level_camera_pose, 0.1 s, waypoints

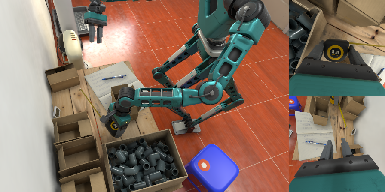R -179 667 800, 3 67 -74, -76 -46 -45, 30. L -64 817 413, -25 96 -11, -56 -5 83, 76. Camera 918, 7 81 58, 100 -9 0
R455667450503567426424454455030 L484704353475596489444495583076

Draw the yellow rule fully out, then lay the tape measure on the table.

R455667450504567426424454455030 L485721354480597489443497582066
